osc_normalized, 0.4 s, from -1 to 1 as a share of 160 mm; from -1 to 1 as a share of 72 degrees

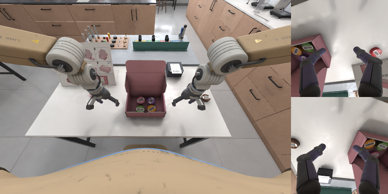R 360 -203 131, 11 3 -99, -19 98 1, 74, tips 0 -46 146, 0 45 147. L 361 204 128, 11 -3 -99, 21 98 -1, 76, tips 0 46 146, 0 -46 147. Base. Head 0 56. Camera 92 1 592, 56 0 -83, 0 -100 0

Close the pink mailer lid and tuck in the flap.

[0.366, 0.017, 0.317, 0.266, -0.183, 0.314, 0.47, 0.000, 0.103, 0.001, 0.000, -0.098, 0.001, 0.120, -0.174, 0.006, -0.090, -0.075, -0.432, -0.20, 0.000, 0.000, 0.000, 0.000, 0.000, 0.000, 0.000, 0.000, 0.000, 0.000, 0.000]
